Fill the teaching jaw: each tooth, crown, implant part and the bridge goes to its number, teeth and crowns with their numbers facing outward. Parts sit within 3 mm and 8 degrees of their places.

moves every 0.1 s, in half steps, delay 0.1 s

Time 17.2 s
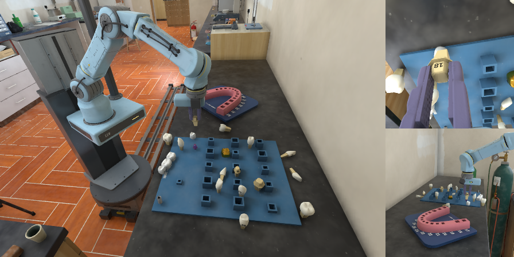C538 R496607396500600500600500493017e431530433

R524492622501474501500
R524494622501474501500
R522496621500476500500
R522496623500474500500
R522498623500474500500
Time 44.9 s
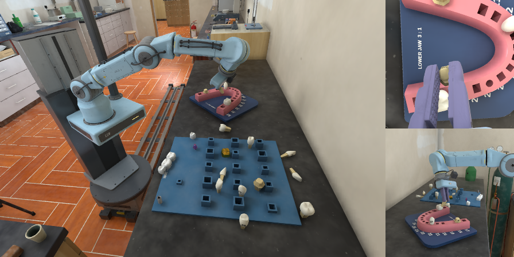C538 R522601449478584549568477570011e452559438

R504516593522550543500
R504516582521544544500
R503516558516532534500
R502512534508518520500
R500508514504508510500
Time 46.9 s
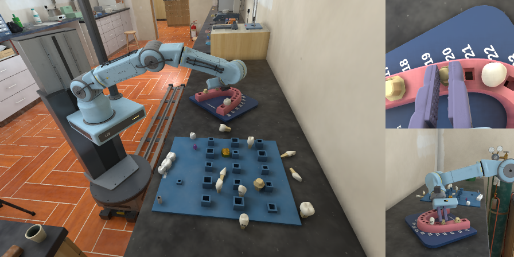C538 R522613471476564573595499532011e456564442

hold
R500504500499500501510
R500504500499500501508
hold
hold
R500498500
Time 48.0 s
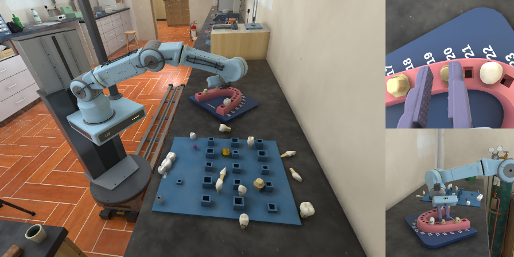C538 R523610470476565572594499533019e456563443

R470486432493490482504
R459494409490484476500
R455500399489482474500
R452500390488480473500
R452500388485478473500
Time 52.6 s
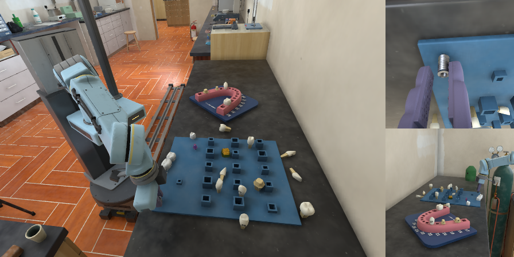C538 R468621321518598501495500600013e409557382

hold
hold
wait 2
R500496500
R501490501
R507484513
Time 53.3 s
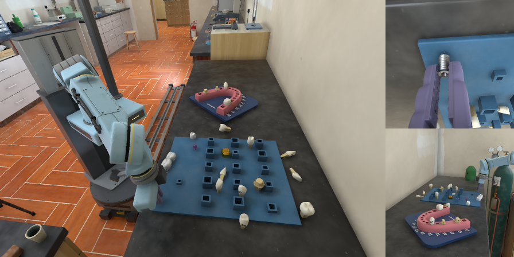C538 R468621321518598501495500600011e409557383

R514480526
R526480547
R540484567
R550486586
R557486596500502500500
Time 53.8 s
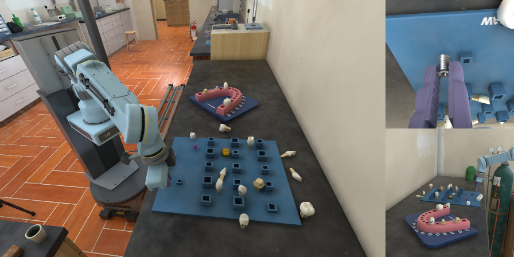C538 R475616333518598501495500600011e410549388

R559484601
R561484606501500501500
R561484608
R562486607
R562486607
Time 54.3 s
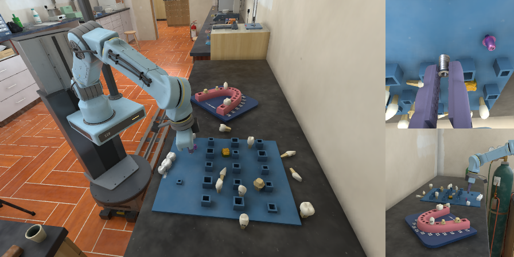C538 R492612362518598501496500600011e417539403

R559486604
R561486606500502500500
R562484607e532496550
R562484607
R561486606
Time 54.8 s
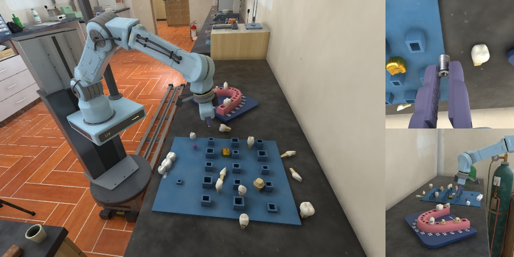C538 R508608391518598501497500600011e426535418

R562486610
R561486606
R562486607
R562488607
R561494606
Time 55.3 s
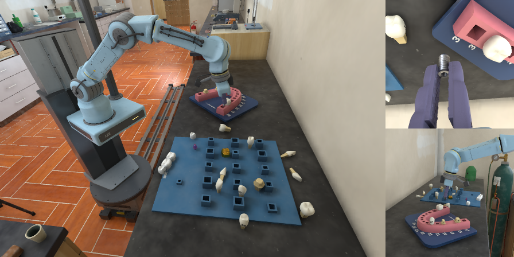C538 R526604420518598501497500600011e437538433

R561504603
R559518601501502501500
R551528590
R537528564
R522522537
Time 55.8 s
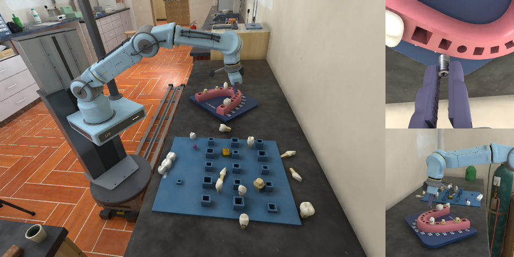C538 R541608447517599501498499600011e450550449

R510510516
R503502506
hold
hold
R499506499
R499510499499500499500
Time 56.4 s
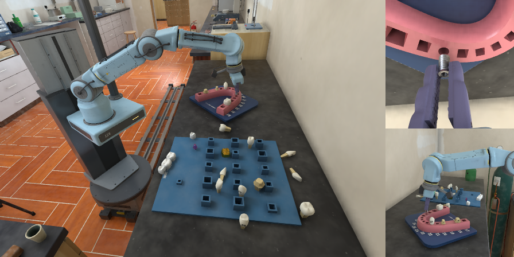C538 R543610450517599501498499600011e453555452

R501512499
R500512500
R500518500
R500516500
R500520500
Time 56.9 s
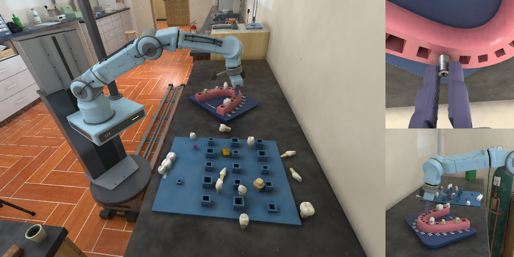C538 R543612450518598500498500600011e453554451

R500518500
hold
hold
R500500500500500500510
R500500500500500500506
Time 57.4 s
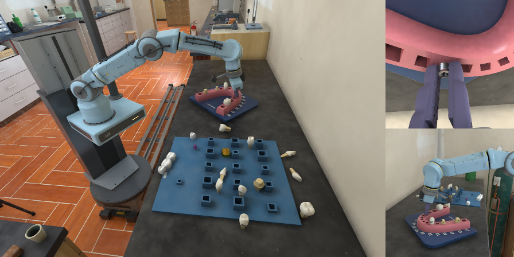C538 R543615450518598500498500600010e453555451

hold
hold
hold
R500496500
R499490501
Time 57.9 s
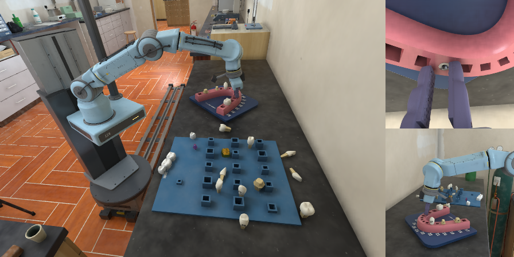C538 R543615450518598500498500600016e453555451

R494480494
R486474483
R472470463500502500500
R461470446500504500505
R450476426500506500500
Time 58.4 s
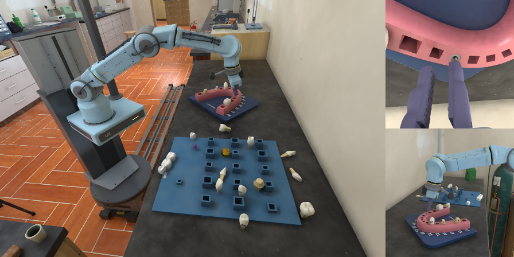C538 R539610446518598500499500600016e450550449

R439486411500506500500
R434494403500506500500
R432500401500506500500
R432502401500506503500
R429502399500506503500
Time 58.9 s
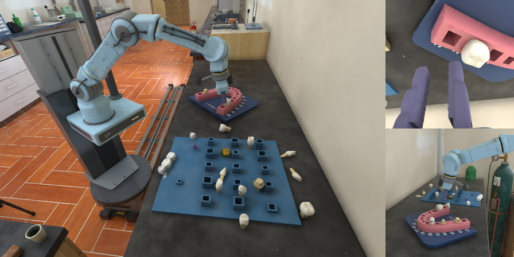C538 R523607422518598499504500600021e437536436

R431504400500506500500
R431506403500506500500
R431508400500506500500e454486447
R434510403500506500500
R435514404500508500500
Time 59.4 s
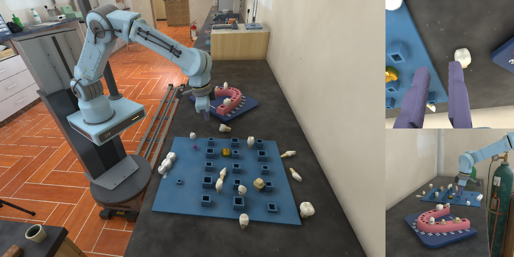C538 R504608395518598498510500599021e424530423

R438514410
R451512433499504501500
R470508457499504501500
R486504480
hold
